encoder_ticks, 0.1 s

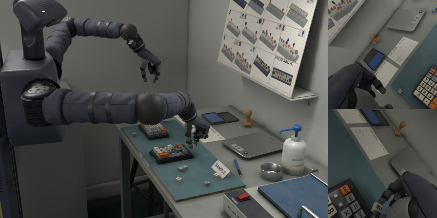R joints 95 29 -108 92 74 -46 39, 597 -51 68, -6 -3 -100, 83 55 -6, 5, tips 15 32 124, 15 61 126, 6 44 73, -10 40 65, -21 39 58. L joints 134 68 -124 115 89 -63 35, 502 297 222, -8 2 -100, -97 21 8, 11, tips 15 -28 125, 15 -65 126, 6 -44 74, -10 -40 66, -21 -39 59. Torso joints 578. Base. Camera 143 -1485 793, 21 91 -36, 97 -23 1
3133,2376,820,3090,2887,1521,2489,5,15,32,124,15,61,126,6,44,73,-10,40,65,-21,39,58,3578,2819,632,3360,3063,1329,2445,11,15,-28,125,15,-65,126,6,-44,74,-10,-40,66,-21,-39,59,578,0,0,2048

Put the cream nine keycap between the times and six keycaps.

3145,2348,813,3146,2756,1391,2834,3,15,33,124,15,60,126,6,44,72,-10,40,65,-21,39,59,3579,2820,632,3360,3064,1328,2444,11,15,-28,125,15,-65,125,6,-44,74,-10,-40,65,-22,-39,59,577,0,0,2048
